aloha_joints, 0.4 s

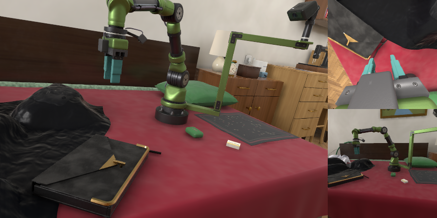R joints 17 23 1 77 -29 96 -6, 437 -130 242, -1 0 -100, -64 -77 0, 46. Camera 1112 214 382, -93 -22 -28, -27 95 15
[0.297, 0.405, 0.011, 1.351, -0.508, 1.668, -0.096, 0.48]

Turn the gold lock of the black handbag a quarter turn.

[0.105, 0.650, -0.045, 1.145, -0.451, 1.610, 0.546, 0.36]
